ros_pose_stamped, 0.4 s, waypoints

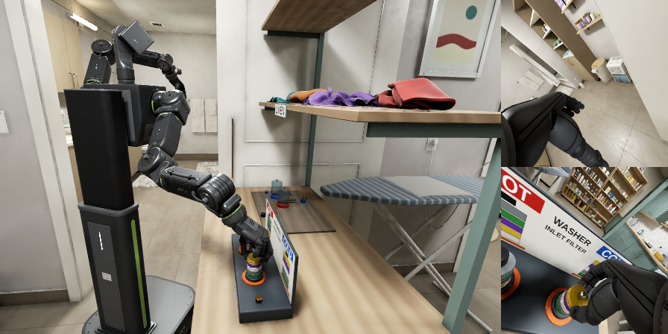R -263 -656 103, 0 0 -100, 14 -99 0, 28, tips 13 16 104, 20 57 105, 5 56 105, -8 35 47, -18 35 43. L 472 32 493, 0 0 -100, -100 0 0, 81, tips 13 10 103, 18 -89 104, 3 -90 105, -11 -90 102, -24 -88 86. Base. Camera -781 -802 493, 92 29 -27, 31 -95 2
right_pose: {position: {x: -0.2631, y: -0.6564, z: 0.1026}, orientation: {x: 0.998, y: 0.070, z: 0.000, w: 0.001}}
right_gripper: {position: 0.0285}
right_thumb: {thumb_x: 0.0126, thumb_y: 0.0156, thumb_z: 0.1045}
right_index: {index_x: 0.0203, index_y: 0.0574, index_z: 0.1052}
right_middle: {middle_x: 0.0053, middle_y: 0.0560, middle_z: 0.1051}
right_ring: {ring_x: -0.0083, ring_y: 0.0352, ring_z: 0.0473}
right_little: {little_x: -0.0181, little_y: 0.0348, little_z: 0.0426}
left_pose: {position: {x: 0.4720, y: 0.0321, z: 0.4929}, orientation: {x: -0.708, y: 0.707, z: 0.001, w: 0.000}}
left_gripper: {position: 0.0806}
left_thumb: {thumb_x: 0.0127, thumb_y: 0.0103, thumb_z: 0.1033}
left_index: {index_x: 0.0177, index_y: -0.0890, index_z: 0.1043}
left_middle: {middle_x: 0.0033, middle_y: -0.0895, middle_z: 0.1052}
left_ring: {ring_x: -0.0105, ring_y: -0.0901, ring_z: 0.1021}
left_little: {little_x: -0.0237, little_y: -0.0879, little_z: 0.0857}
base: {forward: 0.0000, left: 0.0000, turn_left: 0.000}

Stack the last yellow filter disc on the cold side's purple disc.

right_pose: {position: {x: -0.2600, y: -0.6533, z: 0.1106}, orientation: {x: 0.997, y: 0.078, z: 0.002, w: -0.001}}
right_gripper: {position: 0.0358}
right_thumb: {thumb_x: 0.0125, thumb_y: 0.0115, thumb_z: 0.1046}
right_index: {index_x: 0.0205, index_y: 0.0621, index_z: 0.1054}
right_middle: {middle_x: 0.0053, middle_y: 0.0598, middle_z: 0.1054}
right_ring: {ring_x: -0.0085, ring_y: 0.0346, ring_z: 0.0473}
right_little: {little_x: -0.0178, little_y: 0.0349, little_z: 0.0424}
left_pose: {position: {x: 0.4725, y: 0.0324, z: 0.4926}, orientation: {x: -0.708, y: 0.706, z: 0.001, w: 0.000}}
base: {forward: -0.0002, left: 0.0000, turn_left: 0.000}
